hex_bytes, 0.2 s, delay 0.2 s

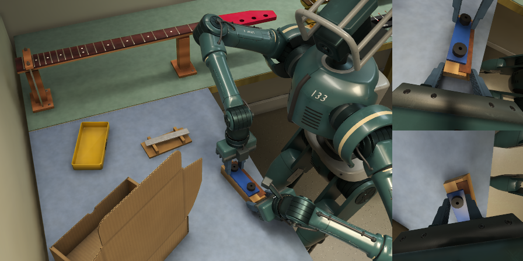R 112 1059 877, 0 100 0, 88 0 47, 35. L 182 1094 782, -37 67 65, 84 -6 54, 58. Base. Camera 1116, 0 72 70, 100 1 0

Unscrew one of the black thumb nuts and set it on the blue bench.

7FD7FD7F97FD800D0AADB8008008008008008007FC800800800
